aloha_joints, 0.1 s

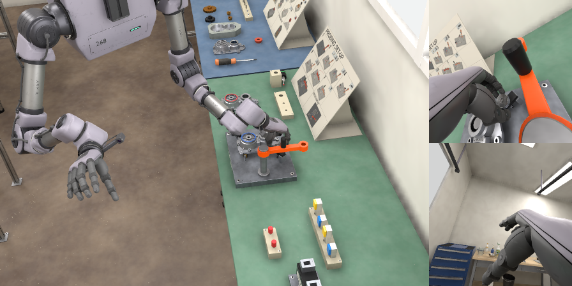R joints 2 25 129 146 50 -109, 569 -331 465, 88 -15 -44, 31 -50 81, 96, tips 15 -12 123, 26 105 124, 5 106 125, -16 106 122, -40 102 103. L joints -2 2 84 -35 -77 85, 403 382 80, 1 -1 -100, -20 -98 1, 35, tips 15 -22 125, 23 -72 126, 5 -72 126, -11 -40 66, -27 -38 59. Torso joints 681. Base. Camera 1423 -562 1333, -63 41 -66, 60 80 -7
[-0.032, 0.029, 1.474, -0.612, -1.340, 1.489, 0.36, 0.015, -0.022, 0.125, 0.023, -0.072, 0.126, 0.005, -0.072, 0.126, -0.011, -0.040, 0.066, -0.027, -0.038, 0.059, 0.036, 0.438, 2.250, 2.549, 0.872, -1.899, 1.00, 0.015, -0.012, 0.123, 0.026, 0.105, 0.124, 0.005, 0.106, 0.125, -0.016, 0.106, 0.122, -0.040, 0.102, 0.103, 0.681, 0.000, 0.000, 0.000]

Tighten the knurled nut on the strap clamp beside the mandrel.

[0.097, 0.008, 1.330, -0.624, -1.575, 1.815, 0.36, 0.015, -0.022, 0.125, 0.023, -0.072, 0.126, 0.005, -0.072, 0.126, -0.011, -0.040, 0.066, -0.027, -0.038, 0.059, 0.035, 0.439, 2.251, 2.551, 0.872, -1.899, 1.00, 0.015, -0.012, 0.123, 0.026, 0.105, 0.124, 0.005, 0.106, 0.125, -0.016, 0.106, 0.122, -0.040, 0.102, 0.103, 0.681, 0.000, 0.000, 0.000]
